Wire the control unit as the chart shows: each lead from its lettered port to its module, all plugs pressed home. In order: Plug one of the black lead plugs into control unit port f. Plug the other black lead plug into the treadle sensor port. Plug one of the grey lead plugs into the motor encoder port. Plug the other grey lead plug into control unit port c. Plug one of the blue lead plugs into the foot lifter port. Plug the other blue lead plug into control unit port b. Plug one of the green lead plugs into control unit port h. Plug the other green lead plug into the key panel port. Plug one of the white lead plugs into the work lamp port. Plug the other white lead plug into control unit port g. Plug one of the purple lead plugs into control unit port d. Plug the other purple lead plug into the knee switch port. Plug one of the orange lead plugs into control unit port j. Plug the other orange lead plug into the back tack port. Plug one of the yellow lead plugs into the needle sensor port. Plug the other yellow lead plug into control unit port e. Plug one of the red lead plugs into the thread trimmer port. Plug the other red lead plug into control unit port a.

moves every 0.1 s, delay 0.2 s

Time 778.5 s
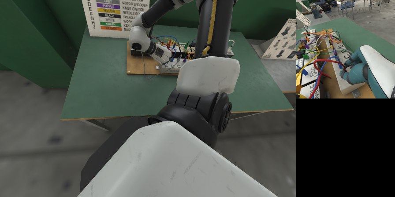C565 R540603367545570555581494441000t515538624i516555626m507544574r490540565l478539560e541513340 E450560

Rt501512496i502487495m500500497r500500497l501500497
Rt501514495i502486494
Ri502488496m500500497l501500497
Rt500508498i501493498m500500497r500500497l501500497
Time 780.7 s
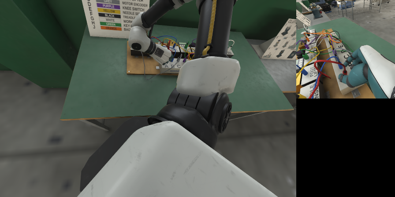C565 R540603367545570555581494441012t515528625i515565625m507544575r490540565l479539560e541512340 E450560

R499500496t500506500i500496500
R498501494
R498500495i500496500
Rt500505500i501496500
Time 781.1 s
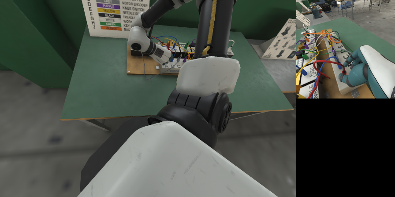C565 R539603365545570555581494441005t515533625i515562625m507544575r490540565l479539560e540512340 E450560

Rt500505500i501496500
R500498498t500505500i501496500
Rt499506499i500496500
Rt499506499i500496500
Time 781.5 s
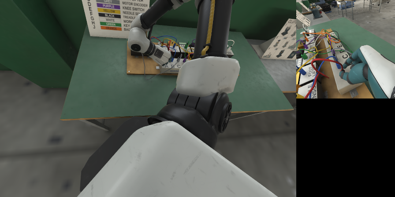C565 R539603365545570555581494441000t516537625i516558625m507544575r490540565l479539560e540512340 E450560

Rt500502499i500499500
Rt500509497i501492497m500500499r500501499l500500499
Rt501518493i503483493m500500497r500500497l500500497
Rt502523491i504478491l501500497
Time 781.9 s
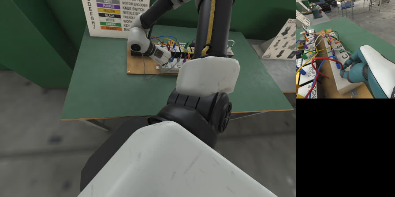C565 R539603365545570555581494441000t515539624i516556626m507544574r490540565l479539559e540512340 E450560

Rt502519493i503482493m500500497r500500497
Rt501511496i502489496m500500497r500500497l501501498
Rt501509497i502491497r500500498
Rt500499499i500500499m500500501r500500501l500500501
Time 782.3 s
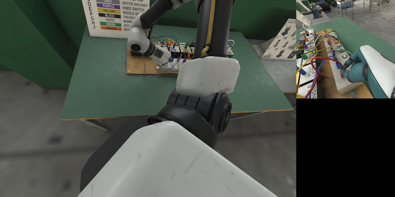C565 R539603365545570555581494441000t515544623i517553625m507544570r491540561l479540555e540512340 E450560

Rt500492500i499505500m499499504l500500503
Rt501491501i499507501m499500505
Rt500492501i499506501m500500502r500500502l500500502
Rt500496501m500500501
Rr499500502l500499501
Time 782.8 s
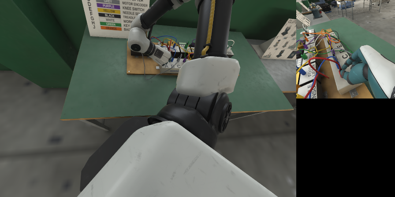C565 R539603365545570555581494441000t515536624i516558625m506544574r491540563l479540558e540512340 E450560

Rr499500502
Rl500500501
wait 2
R501498500t500505500i500495500
R502498501
Rt500505500i501495500
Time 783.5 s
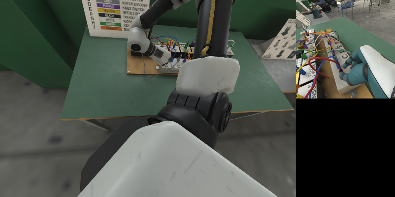C565 R539603365545570555581494441002t515534624i516559626m506544574r490540566l479539560e540512340 E450560

Rt500505500i501495500
Rt500505500i501495500
Rt500503499i500496499
Rt500506497i501492497m500500498r500500499l500500498
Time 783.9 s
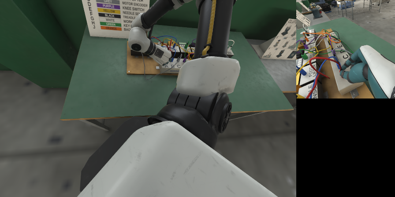C565 R540603366545570555581494441000t515540625i517554626m506544574r490540566l479539560e541512340 E450560

R500499499i501494497m500500497r500501498
Rt500506499i500498499l501500497
Rt501510498i501495498l501500499
Rt500509498i500497499r500500499
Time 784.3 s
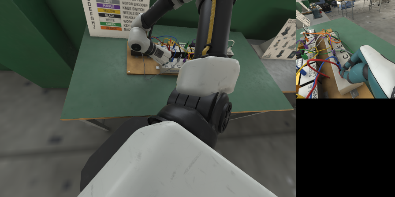C565 R540603366545570555581494441000t515538624i517549625m506544572r490541564l478539558e540512340 E450560

Rt500507498i500499499
Rt500500499i499506501m500500501r500500501l500500501
Rt500492500i498512501m500500502r500500502l500500502
Rt500489500i499511500m500500503
Rt500490500i499512500r500500502
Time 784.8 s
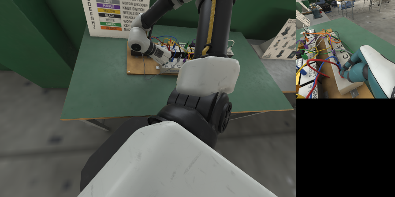C565 R540603366545570555581494441000t515539625i517551625m506544572r490541564l479539558e540512340 E450560

Ri499508500
Ri499505500
hold
hold
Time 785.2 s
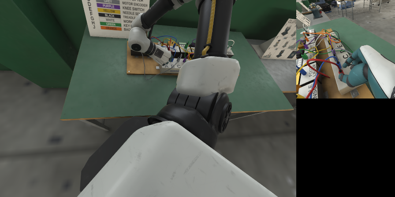C565 R540603366545570555581494441011t515528625i515564626m506544575r490541566l479539559e540512340 E450560

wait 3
R500498498
R499497497
R499496497
hold
hold
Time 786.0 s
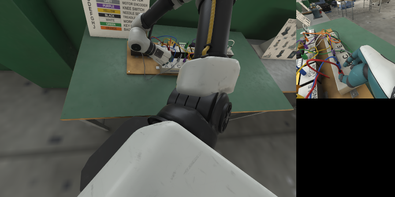C565 R539603365545570555581494441011t515528625i515565625m506544575r490541566l479539559e540512340 E450560

hold
R502499503t500506500i500495500
R503500506
Rt500506500i501495500
R501499501t500505500i501495500
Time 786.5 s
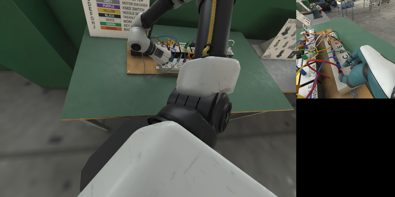C565 R540603367545570555581494441006t515532625i515562626m506544574r490541566l479539559e541513340 E450560

Rt500505500i501495500
Rt500505500i500495500
Rt500505500i500495500
Rt500505498i500495498
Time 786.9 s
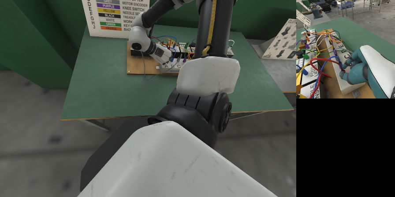C565 R540603367545570555581494441000t515537625i516557626m506544574r490541566l479539559e541513340 E450560

Rt501512495i502488495m500500497r500500497l500500498
Rt502523491i504478491
Rt502521492i504480492m500500497r500500497l501500497
Rt501514496i502487496m500500497r500500497
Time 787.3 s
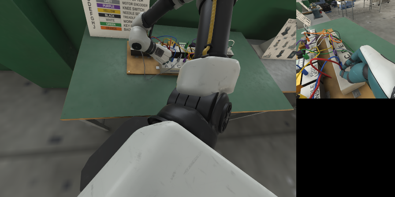C565 R540603367545570555581494441000t515539624i516554625m506544572r490541564l478539558e541513340 E450560

Rt501507498i502492497m500500497l501501498
Rm500500497r500500497l501501498
Rt502511496i502488495m500500497r500500497l500500498
Rt502513495i502486494m500500497l500500498
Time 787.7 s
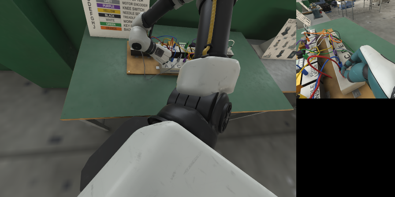C565 R540603367545570555581494441000t515542624i517552625m506544569r490540562l479540556e541513340 E450560

Rt502514495i502486494m500500497r500501497l500500498
Rt502515494i502485493m500500497l500501498
Rt502516494i501483493m500501498
Rt502513495i501486494
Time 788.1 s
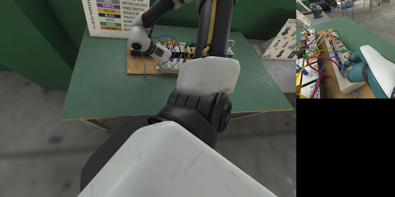C565 R540603367545570555581494441000t515543624i519552625m506544565r490541558l479540553e541513340 E450560

Rt502502498i501497498m500499503r500500503l501499502
Rt501489500i498511500m500498508r500499504l501498506
Rt501485501i499515501m500499509r500499508l500499504
Ri498513501l500499503
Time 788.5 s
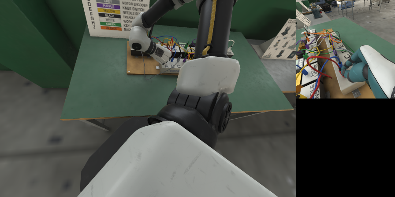C565 R540603367545570555581494441000t514541623i517552625m506544566r490541559l479540553e541513340 E450560

Rl500500502
Rm500500501
Rm500500501l500500502
hold
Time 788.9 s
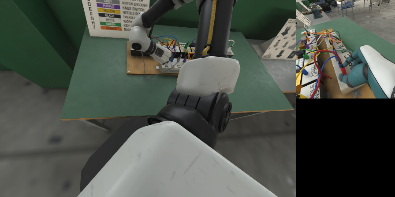C565 R540603367545570555581494441012t515528625i515566626m506543574r490540566l479539558e541513340 E450560

hold
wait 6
R500498498t500506500i501494500
R499498497
R498498497t500506500i501493500
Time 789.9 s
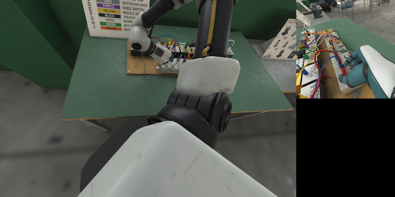C565 R540603367545570555581494441013t515527625i515566626m506543574r490540566l478539559e541513340 E450560

R498499497t500506500i500493500
R498499496t499505500i500494500
R498498496t500506500i501493500
R498498496t500506499i501494499
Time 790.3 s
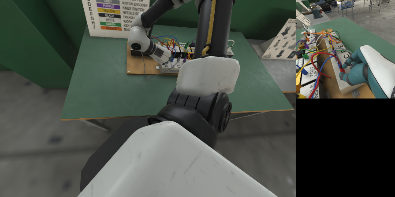C565 R540603367545570555581494441001t515535625i516558626m506543574r490540566l478539559e540512340 E450560

R498499496t500506499
R498499496i500494498m500500499
R498498496t500504498m500500497r500500498l501501498
R498498497t501504498i501494498r500500497
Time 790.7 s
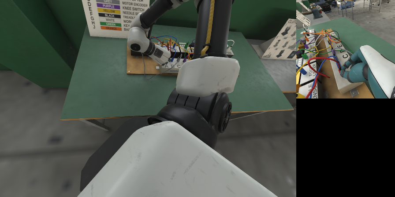C565 R539603365545570555581494441000t515540625i517552626m506543574r490540566l478539559e539512340 E450560

R499499497m500500497l501500497
Rm500500497r500500497l500500498
R500498498r500501498
Rm500500498r500501498l500501499
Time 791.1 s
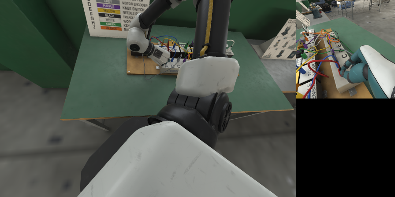C565 R538603365545570555581494441000t515540624i517551625m506543571r490540563l479539557e538511340 E450560

hold
Rt500504499i501496499
hold
hold
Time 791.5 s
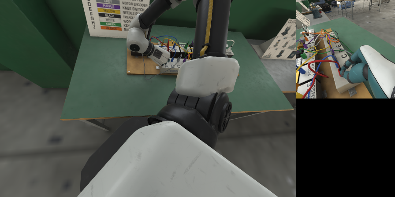C565 R538603365545570555581494441000t515540624i517551625m506543568r490541561l479540555e538511340 E450560

hold
R500499499
hold
R500500499
R499500499
Ri500497499
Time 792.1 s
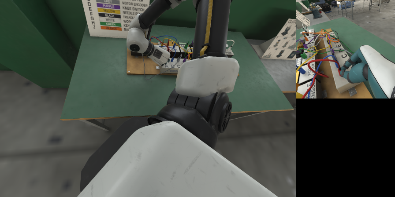C565 R538603365545570555581494441000t515540624i517551626m506543568r490541561l479540555e537511340 E450560

R500500500
hold
Ri501497499
hold
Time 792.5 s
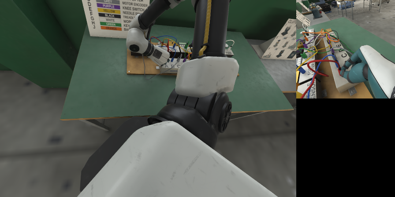C565 R538604365545570555581494441000t515540624i517551626m506543568r490541561l479540555e537512340 E450560

hold
R499498498t500503499
R499500497t500502499i500499499
R500503496t500496499i499505500m500500503r500500502l500500502
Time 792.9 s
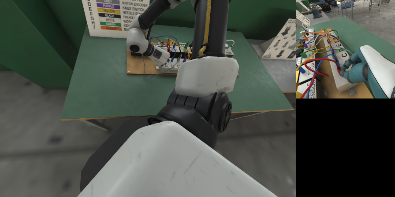C565 R538604365545570555581494441000t515540624i517551626m506543568r490541561l479540555e537512340 E450560

R501505497t500490500i498513501m500500505r500498503
R501505498t500489500i498513500m500500505r500498503
R501503500i499509500m500500502r500500502l500500502
R502502502m500500501r500500502
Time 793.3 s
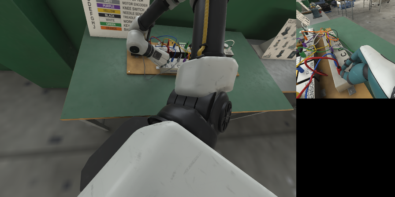C565 R538606364545570555581494441002t515534624i516559626m506543572r490540563l479540557e535513341 E450560

R504500503t500500501
R504500504r500500501l500499501
R503499502t500501500
hold
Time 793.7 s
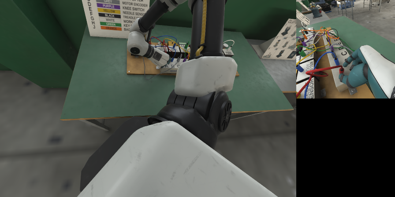C565 R539607365545570555581494441011t515529624i516565626m506543574r491539566l478540559e536514341 E450560

hold
hold
R500498499
hold
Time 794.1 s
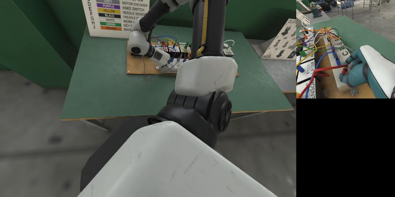C565 R539607366545570555581494441010t515529624i516565626m506543574r491540566l478539559e536514341 E450560

Ri499500500
hold
R499499498i499499500
R498500497i500499500
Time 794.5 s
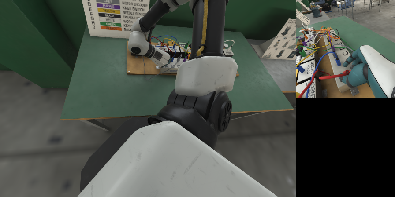C565 R539607366545570555581494441010t515529624i515565626m506543574r491540566l478539559e536514341 E450560

R496501497
R496501497
R497501497
R498500497
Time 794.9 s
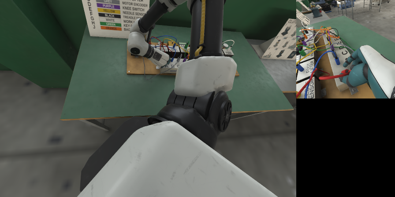C565 R538608366545570555581494441009t515529624i515564626m506543574r491540566l478539559e534514341 E450560

R498499498
hold
hold
hold
